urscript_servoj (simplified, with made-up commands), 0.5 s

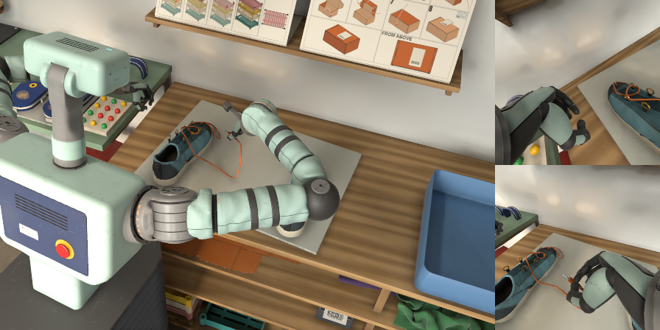R joints 76 80 -55 118 102 -63 91, 517 -159 197, -19 56 -81, 97 0 -23, 0, tips 15 31 90, 16 45 92, 6 38 53. L joints 81 73 -70 112 75 -56 93, 576 166 137, 1 -37 -93, -100 -2 0, 6, tips 14 -26 90, 15 -53 92, 5 -37 62. Torso joints 167. Base. Camera -445 -619 1123, 66 28 -70, 43 -90 5
right: servoj([1.3192, 1.3877, -0.9554, 2.0558, 1.7846, -1.0975, 1.5877])
right: rq_move(255)
right: set_thumb([0.015, 0.031, 0.090])
right: set_index([0.016, 0.045, 0.092])
right: set_middle([0.006, 0.038, 0.053])
left: servoj([1.4078, 1.2734, -1.2210, 1.9557, 1.3034, -0.9745, 1.6280])
left: rq_move(236)
left: set_thumb([0.014, -0.026, 0.090])
left: set_index([0.015, -0.053, 0.092])
left: set_middle([0.005, -0.037, 0.062])
set_torso([0.167])
set_base([0.000, 0.000, 0.0000])

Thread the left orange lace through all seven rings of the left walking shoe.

right: servoj([1.4576, 0.9452, -1.1518, 1.6725, 1.8253, -1.3466, 1.5702])
right: set_thumb([0.017, 0.046, 0.081])
right: set_index([0.019, 0.031, 0.082])
left: servoj([1.4693, 1.1203, -1.2586, 1.8799, 1.3706, -1.0998, 1.7023])
left: rq_move(237)
left: set_thumb([0.015, -0.026, 0.090])
set_base([0.000, 0.000, 0.0002])
